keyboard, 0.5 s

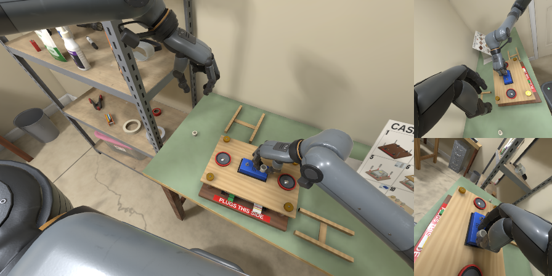R 185 539 283, 0 100 -1, -77 0 64, 14, tips 16 32 123, 25 62 124, 6 62 124, -14 43 56. L -26 296 381, 0 100 0, -100 0 0, 32, tips 17 -22 123, 26 -71 125, 6 -71 125, -13 -40 66. Base. Camera 1494, 0 80 60, 100 0 0

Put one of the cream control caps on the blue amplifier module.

R> r2 z4 thumb -2 -15 4 index 0 9 2 middle 0 8 2 L> x1
